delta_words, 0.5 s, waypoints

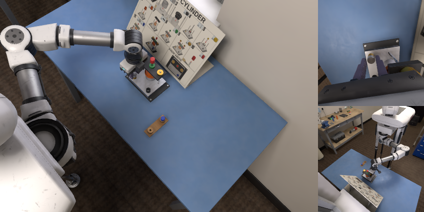R -30 963 552, 1 100 0, 67 -1 74, 27. Base. Camera 1021, 7 92 39, 100 -8 0

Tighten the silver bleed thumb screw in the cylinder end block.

R up 1 tipaway 0 close 15 B500500500
